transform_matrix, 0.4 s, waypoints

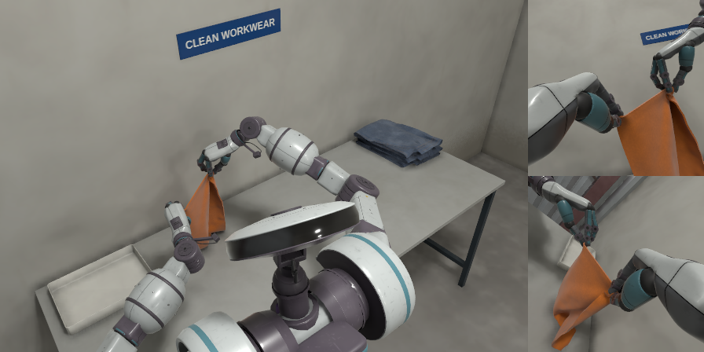R 854 -242 1204, 38 13 -91, 26 93 24, 2, tips 19 45 153, 31 61 154, 6 72 156. L 774 -57 1153, 79 -36 -50, -58 -15 -80, 0, tips 20 -50 153, 31 -63 155, 7 -61 154. Base. Camera -426 368 2176, 68 -45 -58, -58 -81 -4
right matrix: -0.886 0.262 0.382 0.854 0.333 0.934 0.132 -0.242 -0.322 0.244 -0.915 1.204; gripper: 0.002; thumb: 0.019 0.045 0.153; index: 0.031 0.061 0.154; middle: 0.006 0.072 0.156
left matrix: -0.214 -0.578 0.788 0.774 -0.920 -0.152 -0.361 -0.057 0.329 -0.802 -0.499 1.153; gripper: 0.000; thumb: 0.020 -0.050 0.153; index: 0.031 -0.063 0.155; middle: 0.007 -0.061 0.154
base: 0.000 0.000 0.000

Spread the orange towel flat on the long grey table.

right matrix: -0.880 0.288 0.378 0.783 0.367 0.918 0.153 -0.243 -0.303 0.273 -0.913 1.160; gripper: 0.000; thumb: 0.025 0.075 0.141; index: 0.028 0.041 0.145; middle: 0.007 0.060 0.150
left matrix: -0.208 -0.612 0.763 0.726 -0.927 -0.126 -0.354 -0.057 0.313 -0.781 -0.541 1.118; thumb: 0.025 -0.078 0.141; index: 0.028 -0.041 0.145; middle: 0.007 -0.053 0.150
